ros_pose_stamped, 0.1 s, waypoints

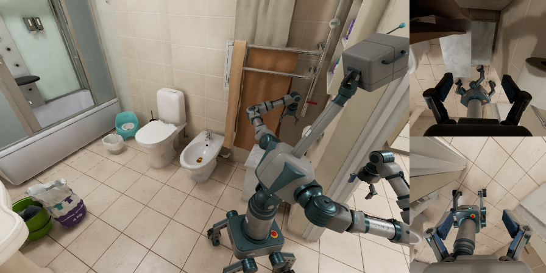R 437 -117 833, 0 0 -100, 0 -100 0, 96. L 428 549 830, 0 -1 -100, 80 -61 0, 96. Base. Camera -463 -609 1621, 16 80 -58, 98 -19 1
right_pose: {position: {x: 0.4367, y: -0.1171, z: 0.8327}, orientation: {x: -1.000, y: 0.000, z: 0.000, w: 0.000}}
right_gripper: {position: 0.0960}
left_pose: {position: {x: 0.4283, y: 0.5493, z: 0.8299}, orientation: {x: 0.896, y: 0.444, z: -0.005, w: 0.005}}
left_gripper: {position: 0.0955}
base: {forward: 0.0000, left: 0.0000, turn_left: 0.000}

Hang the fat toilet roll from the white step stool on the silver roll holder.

finished: true
